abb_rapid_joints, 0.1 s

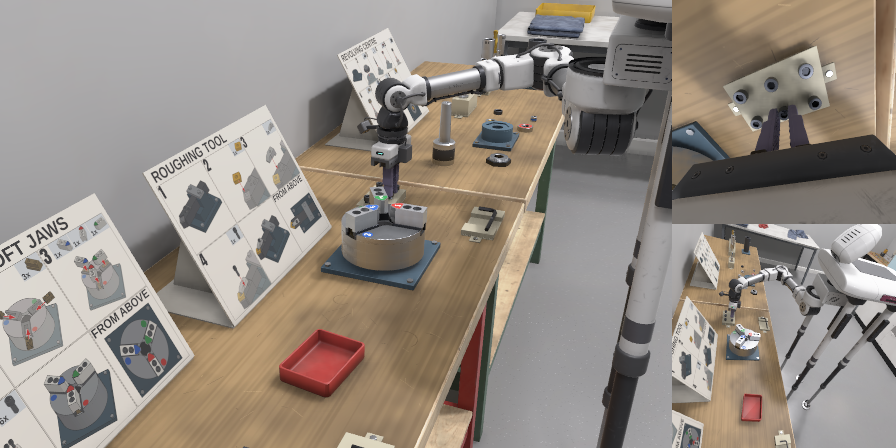R joints 73 93 -96 112 -90 83 46, 679 -134 45, 0 0 -100, -12 -99 0, 13. Torso joints 635. Base. Camera 165 1300 688, 37 -82 -43, -91 -41 -1
MoveAbsJ [72.8,92.9,-96.1,112.4,-89.7,83.2,46.3], vmax, fine, tool0;
g_MoveTo 13.5;
Set_torso [635.1];
Set_base [0.0,0.0,0.0];

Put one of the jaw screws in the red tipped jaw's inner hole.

MoveAbsJ [72.9,93.7,-95.1,112.6,-88.7,83.8,46.3], vmax, fine, tool0;
g_MoveTo 0.0;
Set_base [-0.2,0.2,0.0];
